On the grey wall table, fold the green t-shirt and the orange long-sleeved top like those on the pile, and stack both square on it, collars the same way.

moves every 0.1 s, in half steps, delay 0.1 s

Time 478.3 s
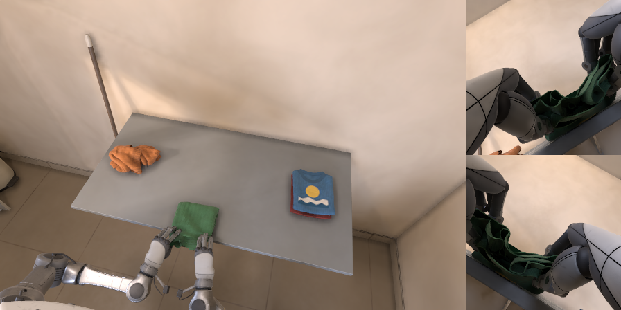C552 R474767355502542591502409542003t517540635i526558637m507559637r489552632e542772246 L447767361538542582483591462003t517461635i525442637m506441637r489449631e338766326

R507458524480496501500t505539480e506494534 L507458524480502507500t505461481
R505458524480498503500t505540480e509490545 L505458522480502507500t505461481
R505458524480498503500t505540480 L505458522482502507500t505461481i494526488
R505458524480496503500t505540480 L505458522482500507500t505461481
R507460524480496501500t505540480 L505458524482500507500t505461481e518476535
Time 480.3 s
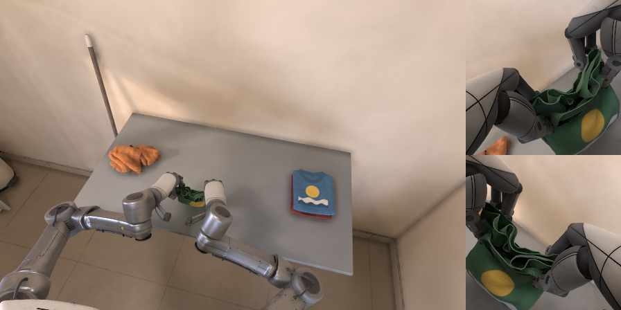C552 R481732384491593534497465594003t517539635i525558637m507559637r489552632e554734303 L453732389520594529463534414003t517461635i526443637m506442637r489449631e355733359

R505462522478496501500t505540480 L505462522482500507500t505460481
R503468516482498499500t505540480 L503470516484500505500t505460480
Rt505540480 L500482506t505460480
R498494500t505540480 L498494498t505460480
Rt505540480 Lt505460480
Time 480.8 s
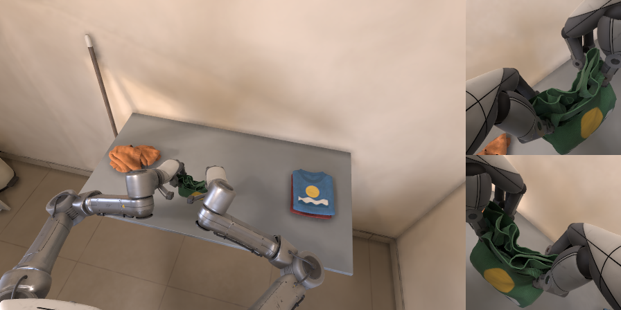C552 R482724388491598519495480598003t517539635i525557637m507559637r489552632e553723311 L454725393516598514462519410003t516462635i526443637m506442636r489449631e359724364

Rt505540480 Lt505460480
Rt505540480 Lt505460480
Rt505540480 Lt505460480
Rt505540480 Lt505460480
Rt505540480 Lt505460480
Rt505540480 Lt505460480
Rt505540480 Lt505460480
Rt505540480 Lt505460480
Rt505540480 Lt505460480
Rt505540480 Lt505460480
Rt505540480 Lt505460480
Rt505540480 Lt505460480
Rt505540480 Lt505460480
Rt505540480 Lt505460480
Rt505540480 Lt505460480
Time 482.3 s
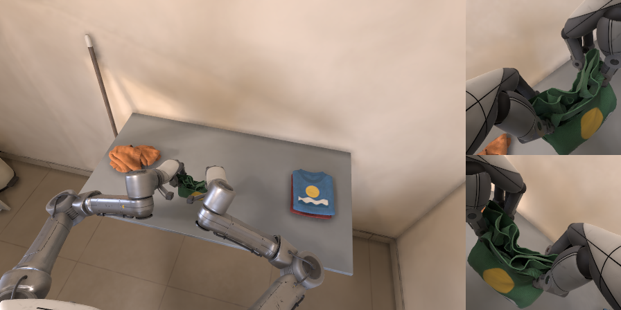C552 R482724388491598520495480598003t517539635i525557637m507559637r489552632e553723311 L454724393516598515462520410003t516462635i526443637m506443636r489449631e359724364

Rt505540480 Lt505460480
Rt505540480 Lt505460480
Rt505540480 Lt505460480
Rt505540480 Lt505460480
Rt505540480 Lt505460480
Rt505540480 Lt505460480
Rt505540480 Lt505460480
Rt505540480 Lt505460480
Rt505540480 Lt505460480
Rt505540480 Lt505460480
Rt505540480 Lt505460480
Rt505540480 Lt505460480
Rt505540480 Lt505460480
Rt505540480 Lt505460480
Rt505540480 Lt505460480
Rt505540480 Lt505460480
Rt505540480 Lt505460480
Rt505540480 Lt505460480 B503500497
Rt505540480 Lt505460480 B509500490
Rt505540480 Lt505460480 B518501481
Rt505540480 Lt505460480 B528501472
Rt505540480 Lt505460480 B537500464
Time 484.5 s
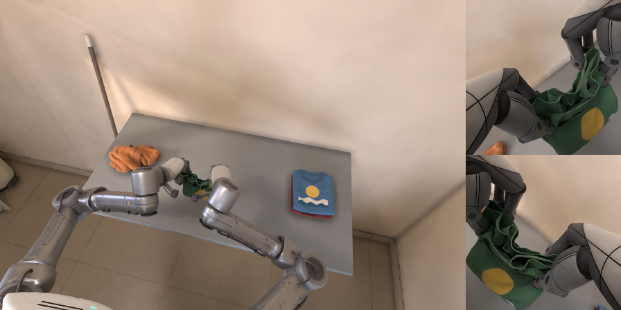C552 R490724391492598520500480598003t517539635i525557637m507559637r489552632e558723311 L463724398517598514457520412003t516462635i526443637m506443636r489449631e367724374

Rt505540480 Lt505460480 B543500457
Rt505540480 Lt505460480 B547500451
Rt505540480 Lt505460480 B550500448
Rt505540480 Lt505460480 B551500447
Rt505540480 Lt505460480 B551500448
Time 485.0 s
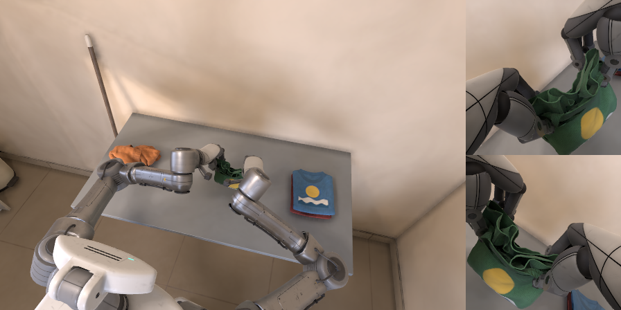C552 R522724402495598521517480596003t517540635i525557637m507559637r489552632e574723310 L497724413519598511443520421003t516462635i526443637m506443636r489449631e397724406

Rt505540480 Lt505460480 B548500450
Rt505540480 Lt505460480 B544500454
Rt505540480 Lt505460480 B538500461
Rt505540480 Lt505460480 B530500469
Rt505540480 Lt505460480 B521500478
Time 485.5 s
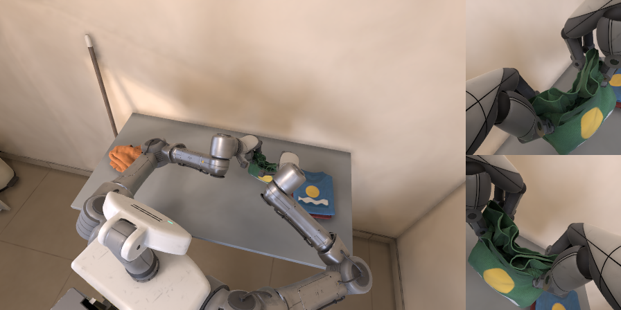C552 R552725406498598522532480593002t517540635i525557637m507559637r489552632e589723307 L528725421520598508431520430003t516462635i526443637m506443636r489449631e429724429

Rt505540480 Lt505460480 B512500487
Rt505540480 Lt505460480
R494496498500500500500t505540480 Lt505460480
Rt505540480 Lt505460480
Rt505540480 Lt505460480
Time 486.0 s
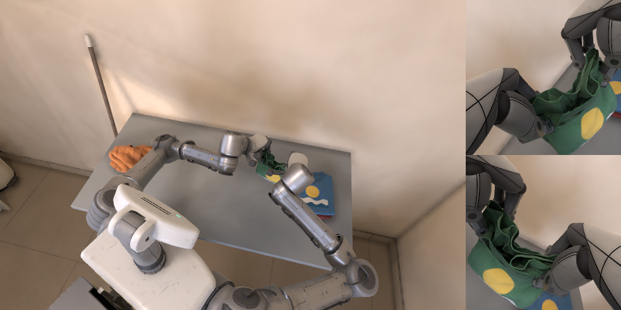C552 R556724405499598522534480592002t517540635i525557637m507559637r489552632e591723306 L532724421520598508429520432003t516462635i526443637m506443636r489449631e434724432

Rt505540480 Lt505460480
Rt505540480 Lt505460480
Rt505540480 Lt505460480
Rt505540480 Lt505460480
Rt505540480 Lt505460480
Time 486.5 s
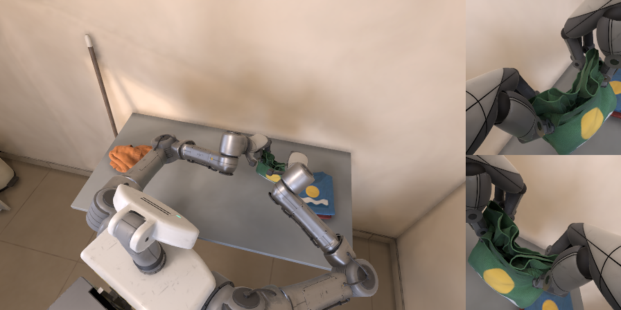C552 R556724406499598522534480592002t517540635i525557637m507559637r489552632e591723306 L533724421520598507429520432003t516462635i526443637m506443636r489449631e434724432

Rt505540480 Lt505460480
Rt505540480 Lt505460480
Rt505540480 Lt505460480
Rt505540480 Lt505460480
Rt505540480 Lt505460480
Rt505540480 Lt505460480
Rt505540480 Lt505460480
Rt505540480 Lt505460480
Rt505540480 Lt505460480
Rt505540480 Lt505460480
Rt505540480 Lt505460480
Rt505540480 Lt505460480
Rt505540480 Lt505460480
Rt505540480 Lt505460480
Rt505540480 Lt505460480
Rt505540480 Lt505460480
Rt505540480 Lt505460480
Rt505540480 Lt505460480
Rt505540480 Lt505460480
Rt505540480 Lt505460480
Rt505540480 Lt505460480
Rt505540480 Lt505460480
Rt505540480 Lt505460480
Rt505540480 Lt505460480
Rt505540480 Lt505460480
R500498498t505540480 L498498498t505460480
R510496493500496500500t505540480 L509496488500496500500t505460480
R523494485500492500500t505540480 L521494477500492500500t505460480
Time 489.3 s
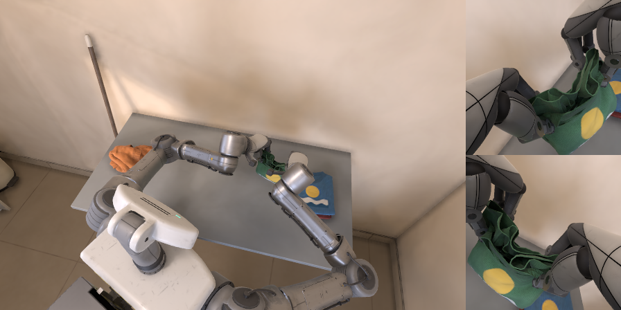C552 R556724406499598522534480592002t517540635i525557637m507559637r489552632e591723306 L533724421520598508430520432003t516462635i526443637m506443636r489449631e434724432

R533492480500490500500t505540480 L530492472500490502500t505460480
R535492480498490500500t505540480 L530492470500490502500t505460480
R535492480498490500500t505540480 L528492472500490500500t505460480
R533492482498490502500t505540480 L528494474498490500500t505460480
R531492482500490502500t505540480 L528492474498490500500t505460480
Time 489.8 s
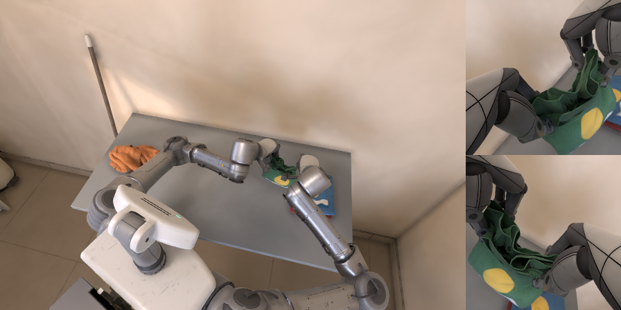C552 R565723401497598520525481595002t517540635i525557637m507559637r489552632e594721297 L541723414519598509436519426003t516462635i526443637m506443636r489449631e445722428

R531492482500490500500t505540480 L528492472500490500500t505460480
R531492482498490500500t505540480 L528492472500490500500t505460480
R533492482498490500500t505540480 L528492472500490502500t505460480e543486480
R533492482500490500500t505540480 L526492471500490502500t505460480e537472488
R531492482500490500500t505540480 L526492471500492500500t505460480e532458494
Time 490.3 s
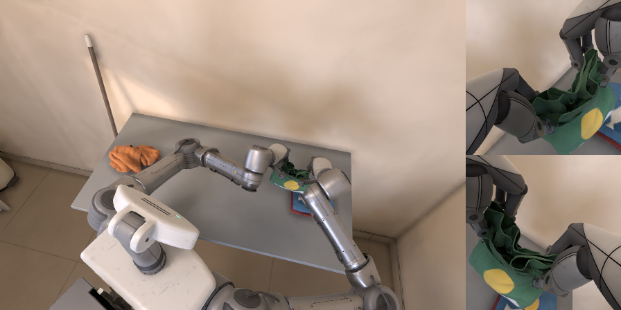C552 R575721396494598519515482597002t517540635i525557637m507559637r489552632e598717286 L550721406517598510444518419003t516462635i526443637m506443636r489449631e460718422

R529496482498490500500t505540480 L526496471498490500500t505460480e528456496
R527500480496490500500t505540480 L524500469496490500500t505460480e531458492
R527502476496490500500t505540480 L524502467496490502500t505460480e531458490
R527502476496492500500t505540480 L524502467496492502500t505460480e531458488
R527502476496492500500t505540480 L524502467496492502500t505460480e531458486
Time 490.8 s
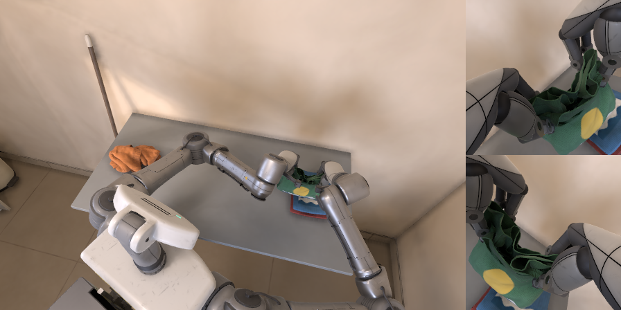C552 R583722391492598516507484599002t517540635i525557637m507559637r489552632e599715280 L556722399515598509450515415003t516462635i526443637m506443636r489449631e467709421

R527502478496490500500t505540480 L524502467496492502500t505460480e533458482
R525502475496490500500t505540480 L524502467496490502500t505460480e533456480
R525502475496490500500t505540480 L524502467496490502500t505460480e531460478
R527502476494490500500t505540480 L524502465496490500500t505460480e531460476
R527502478494490500500t505540480 L524500467496492500500t505460480e534456474
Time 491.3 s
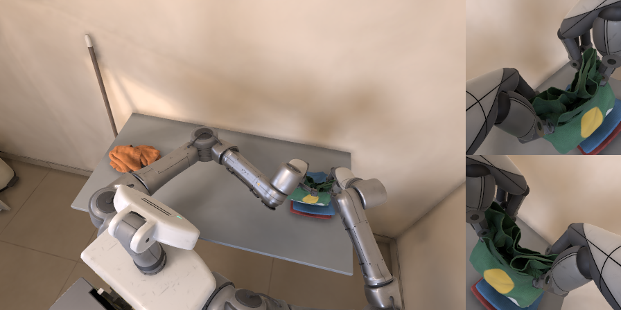C552 R591723384491599511498488599002t517540635i525557637m507559637r489552632e600711272 L564723390513599507459511410003t516462635i526443637m506443636r489449631e477695415

R527510486494492500500t505540480 L525510477496492502500t505460480e527464476
R526520494492494500500t505540480 L525520487494492504500t505460480e519474479
R526526500490494499500t505540480e500502508 L525526491490494503500t505460480e519476481
R524526499490492497500t505540480 L523526491490494503500t505460480e519478483
R516516499t505540480 L514514495t505460480e513484487
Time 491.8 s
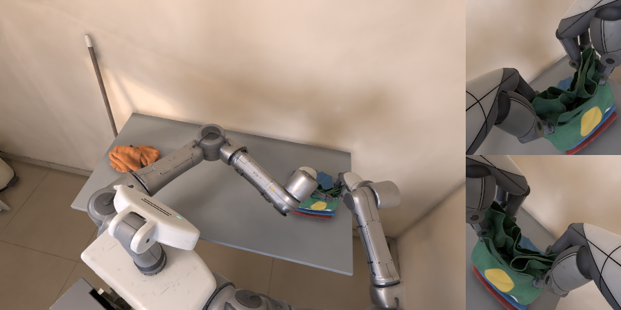C552 R598728382490599505492494599002t517540635i525557637m507559637r489552632e600710273 L571728386509600502464505407003t516462635i526443637m506443636r489449631e482689410

Rt505540480 Lt505460480e506496496
Rt505540480 Lt505460480
Rt505540480 Lt505460480
Rt505540480 L496498500t505460480
Rt505540480 Lt505460480
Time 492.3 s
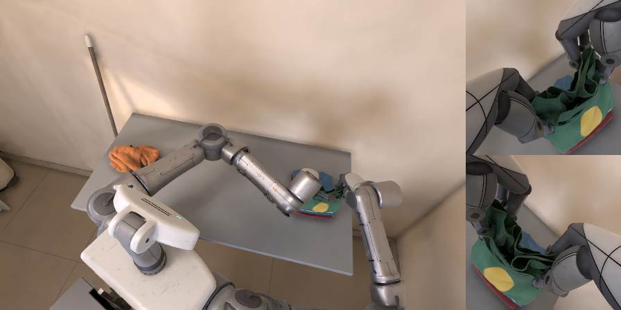C552 R600730382491600503490496599002t517540635i525557637m507559637r489552632e600710273 L573730385509600501465504406003t516462635i526443637m506443636r489449631e483687409

Rt505540480 Lt505460480
Rt505540480 Lt505460480
Rt505540480 Lt505460480
Rt505540480 Lt505460480
Rt505540480 Lt505460480
Rt505540480 Lt505460480
Rt505540480 Lt505460480
Rt505540480 Lt505460480
Rt505540480 Lt505460480
Rt505540480 Lt505460480
Rt505540480 Lt505460480
Rt505540480 Lt505460480
Rt505540480 Lt505460480
Rt505540480 Lt505460480
Rt505540480 Lt505460480
Rt505540480 Lt505460480
Rt505540480 Lt505460480
Rt505540480 Lt505460480
Rt505540480 Lt505460480
Rt505540480 Lt505460480
Rt505540480 Lt505460480
Rt505540480 Lt505460480
Rt505540480 Lt505460480
Rt505540480 Lt505460480
Rt505540480 Lt505460480
Rt505540480 Lt505460480
Rt505540480 Lt505460480
Rt505540480 Lt505460480
Rt505540480 Lt505460480
Rt505540480 Lt505460480
Rt505540480 Lt505460480
Rt505540480 Lt505460480
Rt505540480 Lt505460480
Rt505540480 Lt505460480
Rt505540480 Lt505460480
Rt505540480 Lt505460480
Rt505540480 Lt505460480
Rt505540480 Lt505460480
Rt505540480 Lt505460480
Rt505540480 Lt505460480
Rt505540480 Lt505460480
Rt505540480 Lt505460480
Rt505540480 Lt505460480
Rt505540480 Lt505460480
Rt505540480 Lt505460480
Rt505540480 Lt505460480
Rt505540480 Lt505460480
Rt505540480 Lt505460480
Rt505540480 Lt505460480
Rt505540480 Lt505460480
Rt505540480 Lt505460480
Rt505540480 Lt505460480
Rt505540480 Lt505460480
Rt505540480 Lt505460480
Rt505540480e502490500 Lt505460480
Rt505540480e509452490 Lt505460480
Rt505540480e511422483 Lt505460480
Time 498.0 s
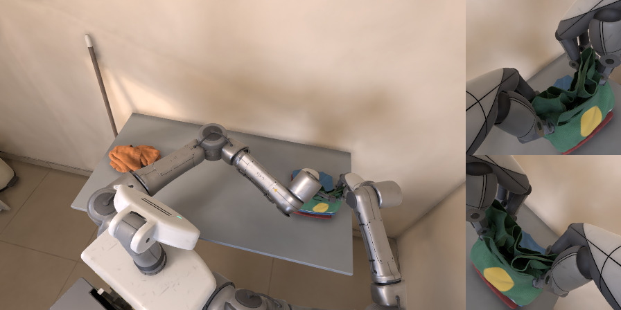C552 R600730382491600503490496599002t517540635i525557637m507559637r489552632e600709273 L573730385509600501465504406003t516462635i526443637m506443636r489449631e483687408

R496496498500500500500t505540480e507418480 Lt505460480
Rt505540480e503418490 Lt505460480
Rt505540480e500422494 Lt505460480e504500498
Rt505540480e498406494 Lt505460480
Rt505540480e496414500 Lt505460480
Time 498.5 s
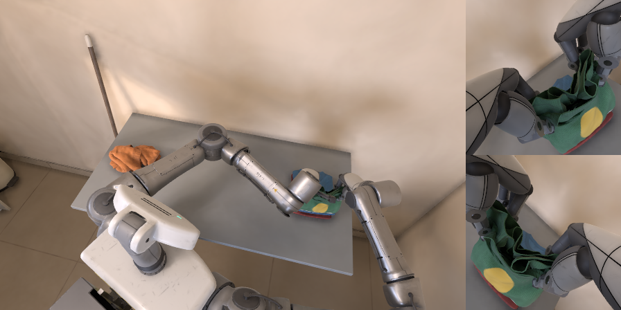C552 R600730382491600502490497599002t517540635i525557637m507559637r489552632e601690269 L573730385509600501465504406003t516462635i526443637m506443636r489449631e483687408

R498496500500500500500t505540480e494434504 Lt505460480
Rt505540480e493438510 Lt505460480
Rt505540480e491442510 Lt505460480
Rt505540480e491446514 Lt505460480
Rt505540480e489446515 Lt505460480
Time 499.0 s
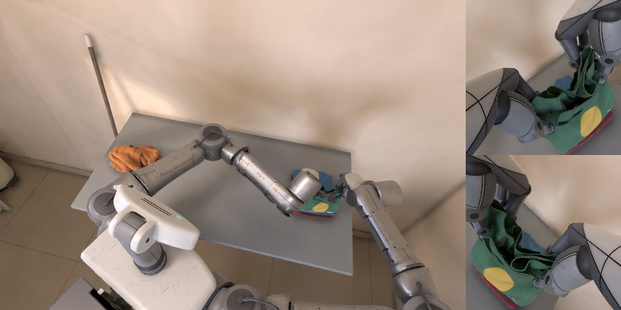C552 R600730382491600503490496599002t517540635i525557637m507559637r489552632e600671269 L573730385509600501465504406003t516462635i526443637m506443636r489449631e483687408

R496496498t505540480e487444517 Lt505460480
Rt505540480e487448521 Lt505460480
Rt505540480e485446523 Lt505460480
Rt505540480e484448527 Lt505460480
Rt505540480e482450529 Lt505460480
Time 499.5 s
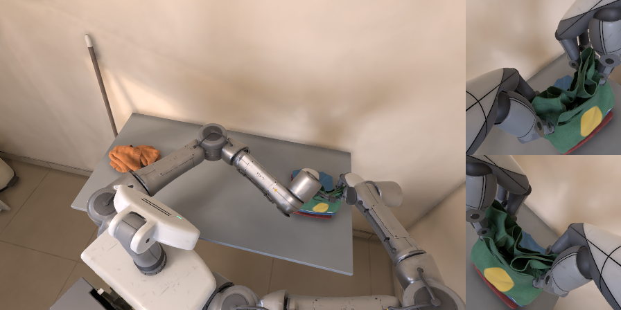C552 R600730382491600503490496599002t517540635i525557637m507559637r489552632e595653273 L573730385509600501465504406003t516462635i526443637m506443636r489449631e483687408

Rt505540480e480450531 Lt505460480
Rt505540480e480452535 Lt505460480
R498504504496500500500t505540480e486468539 L498504504496498500500t505460480e500498500
R497514510492500500500t505540480e496492542 L497514510492498502500t505460480e496496504
R497520514488500497500t505540480e502508542 L499520516490500503500t505460480e494496508
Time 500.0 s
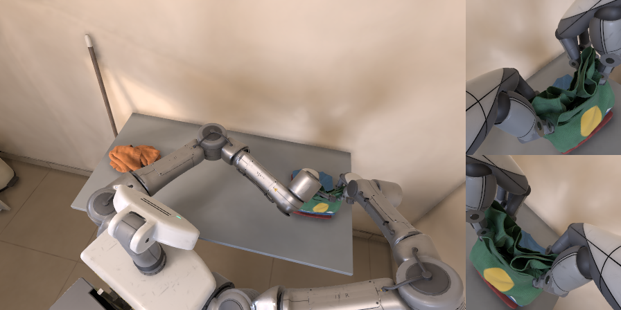C552 R600730382491600502490497599002t517540635i525557637m507559637r489552632e591643279 L573731386509600499466502406003t516462635i526443637m506443636r489449631e483686409

R499522516486500497500t505540480e501510544 L501520516488500503500t505460480e494498508
R499520518488500497500t505540480e501510548 L499518518488500503500t505460480e494502508
R499512522488500497500t505540480e499510550 L499512522490500503500t505460480
R498508526488500497500t505540480e497510552 L498510526490500503500t505460480
R498510526488500499500t505540480e497512552 L500510526490500503500t505460480
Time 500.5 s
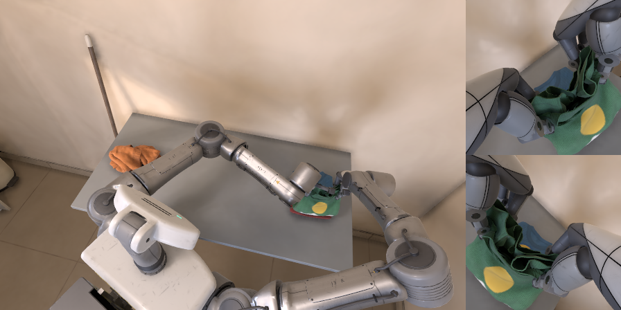C552 R601736388492599489490510599002t517539635i525557637m507559637r489552632e590644292 L573736391505599488466491407003t516462635i526443637m506443636r489449631e480687411

R500510526490500499500t505540480e497514552 L500510526490500503500t505460480
R500510526490500497500t505540480 L500510526490500503500t505460480
R499510524490500497500t505540480 L500510526490500503500t505460480
R499510524490500497500t505540480 L500510526490500503500t505460480
R501510524490500497500t505540480 L501510524490500503500t505460480
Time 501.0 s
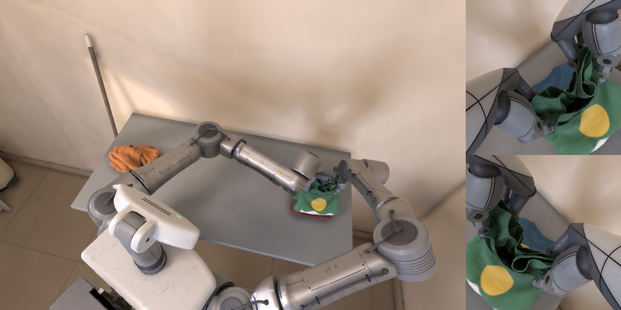C552 R602739394493598481490518598002t517539635i525557637m507558637r489552632e589646301 L574739397502598480466481408003t516462635i526443637m506443636r489449631e479689413

R501510524488500497500t505540480 L501510524490500503500t505460480
R501510524488500497500t505540480 L501512524490500503500t505460480
R498510526490500497500t505540480 L499512524490500503500t505460480
R498510526490500499500t505540480 L499510524490500503500t505460480
R501512524490500499500t505540480 L501510524492500504500t505460480
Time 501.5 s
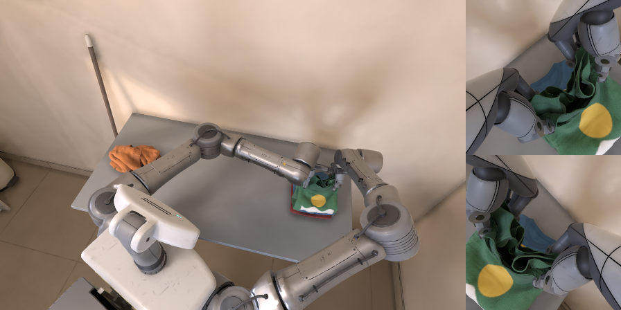C552 R602743401494595470491529595002t517539635i525557637m507558637r489552632e586651315 L575743404498595469467470410003t516462635i526443637m506443636r489449631e478691413

R501512522490500497500t505540480 L501512522492500504500t505460480
R499514520490500497500t505540480 L501514522492500502500t505460480
R499514520490500497500t505540480 L499514522492500502500t505460480
R499516522490498497500t505540480e481532553 L497514520492500504500t505460480
R497512516t505540480 L497510512494500504500t505460480e511480491
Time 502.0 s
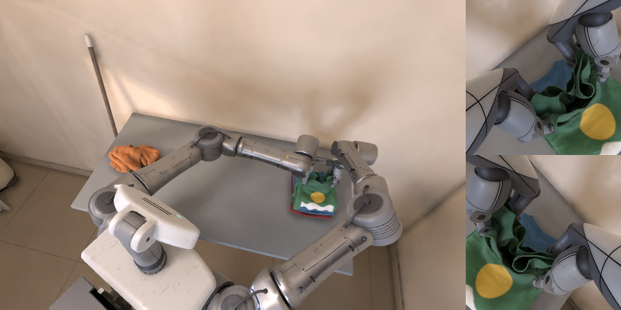C552 R603747406495592462490538592002t517539635i525557637m507558637r489552632e583658326 L576747410495592462468463413003t516462635i526443637m506443636r489449631e479694413

R498504508498500498500t505540480 Lt505460480e508442494
Rt505540480e495512512 L498496500t505460480e511418489
Rt505540480 Lt505460480e515412477
R496496498t505540480 Lt505460480e518416467
Rt505540480 Lt505460480e520424459
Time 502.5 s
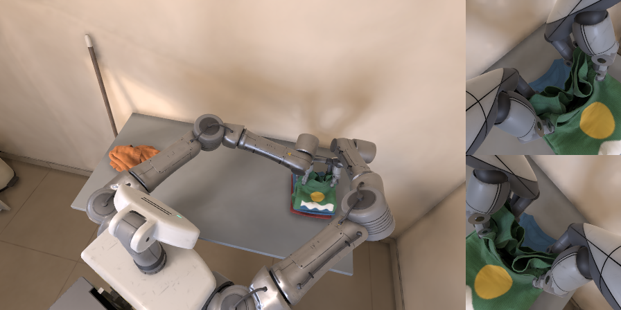C552 R603748407494592461490538592002t517539635i525557637m507558637r489552632e583659327 L576748410495592461467461414003t516462635i526443637m506443636r489449631e480679412

R496498500498500496500t505540480 Lt505460480e527436451
Rt505540480 Lt505460480e529442444
Rt505540480 L496496498t505460480e534450436
R496498498500502496500t505540480 Lt505460480e536460430
Rt505540480 Lt505460480e536474432
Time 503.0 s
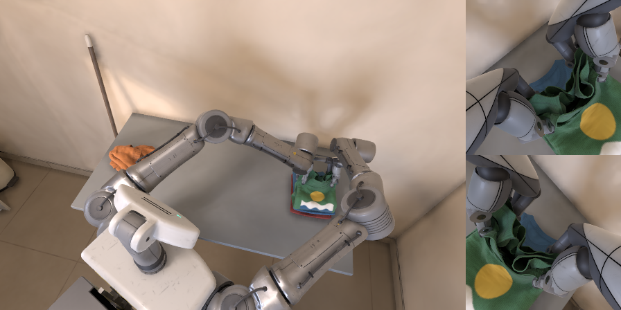C552 R603748407495592461490538592002t517539635i525557637m507558637r489552632e582659327 L576748410496592460468461414003t516462635i526443637m506443636r489449631e486656396

Rt505540480 Lt505460480e536486432
R498502506496500496500t505540480 L498502504500500504500t505460480e531508450
R499508514492500496500t505540480 L499510512496500504500t505460480
R499514520490502495500t505540480 L499518520492500506500t505460480
R499518524488502495500t505540480 L499522524492500508500t505460480e506570532
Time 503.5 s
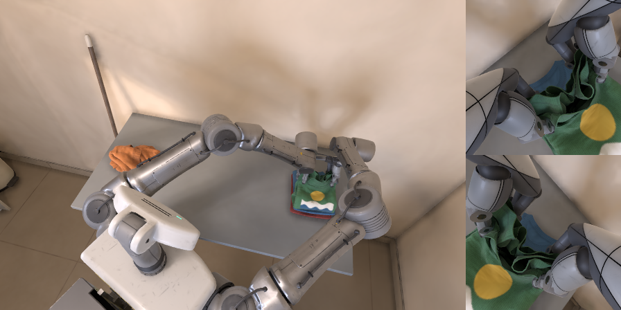C552 R604749409495591458490541591002t517539635i525557637m507558637r489552632e581660330 L577749412496591458467459415003t516462635i526443637m506443636r489449631e491654388

R499518522490500493500t505540480 L497520520491500510500t505460480e506574530
R497518520492500494500t505540480 L497520516493498510500t505460480e507576524
R497518518492500492500t505540480 L497520516495498510500t505460480e507580518
R497520520492500492500t505540480 L497522518495498510500t505460480
R497522522493502490500t505540480e457546558 L495524520493498510500t505460480
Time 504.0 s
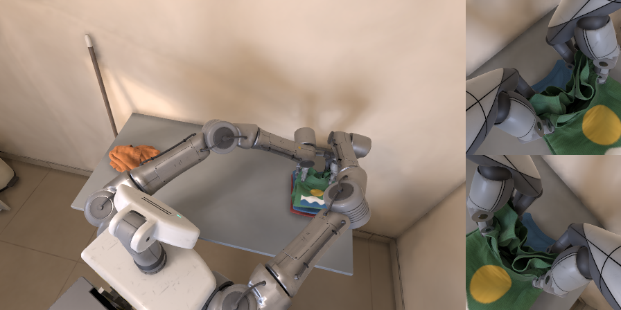C552 R604754414493587452489547587002t517539635i525557637m507558637r489552632e577671340 L578754418495588452467453418003t516462635i526443637m506443636r489449631e489666396

R497520522t505540480e453544557 L495524518493498512500t505460480
R495514516497500488500t505540480e461536542 L493518514t505460480
Rt505540480e479518523 L492510506t505460480
Rt505540480 Lt505460480
Rt505540480 Lt505460480
